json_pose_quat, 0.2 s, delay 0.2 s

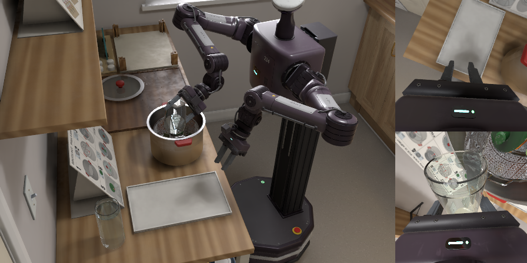R 529 43 232, 88 24 -41, -47 42 -78, 76. L 435 282 162, 52 9 -85, 17 -99 0, 34. Base. Camera 944 1296 1263, -29 -71 -64, -93 37 1
{"right": {"position": [0.529, 0.043, 0.232], "rotation": [0.507, -0.501, 0.672, -0.201], "gripper": 0.076}, "left": {"position": [0.435, 0.282, 0.162], "rotation": [0.023, -0.958, -0.080, -0.274], "gripper": 0.034}, "base": [0.000, 0.000, 0.000]}

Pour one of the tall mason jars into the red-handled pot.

{"right": {"position": [0.530, 0.036, 0.238], "rotation": [0.520, -0.458, 0.701, -0.167], "gripper": 0.066}, "left": {"position": [0.435, 0.283, 0.162]}}
